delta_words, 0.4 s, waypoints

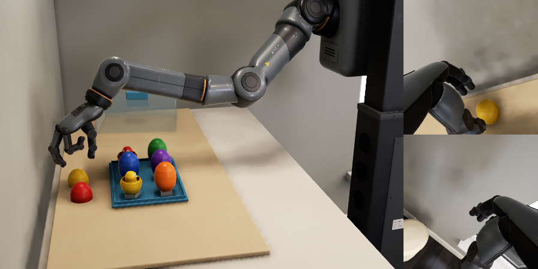R 578 396 1958, 0 100 0, -27 0 96, 96, tips 17 -13 122, 29 106 123, 6 107 125, -18 107 121. L -304 480 1167, 1 100 0, 85 0 53, 56, tips 16 -10 123, 27 -83 124, 6 -83 125, -13 -40 66. Base. Camera 1386, 0 34 94, 100 1 0

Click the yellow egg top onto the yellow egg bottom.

R right 0t500500500i500500500r500500500 L down 55 away 1 tipaway 0 open 1t500500500i500500500m500500500r500500499 B500500500
